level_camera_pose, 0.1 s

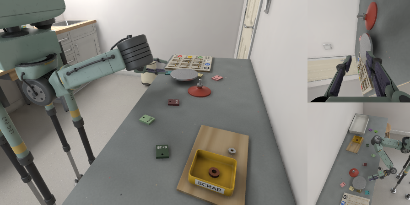R 29 358 922, 96 24 15, -23 97 -5, 39. Camera 452, -3 53 85, 100 5 0
R507589481596524515477597495039

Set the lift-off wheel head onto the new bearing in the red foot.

R506598481598512514488599498039
